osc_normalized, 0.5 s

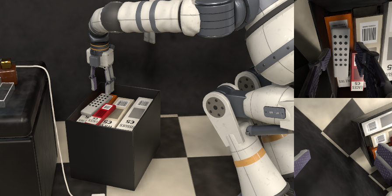R 529 -57 421, 0 0 -100, 0 100 0, 120. L 618 169 275, 1 0 -100, -96 -28 -1, 51. Camera -546 1223 1075, 59 -65 -48, -75 -66 -1

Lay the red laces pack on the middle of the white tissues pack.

[0.000, -0.001, 0.000, 0.000, 0.000, 0.000, -1.00, -0.392, 0.525, 0.034, 0.006, 0.006, 0.030, -0.14]
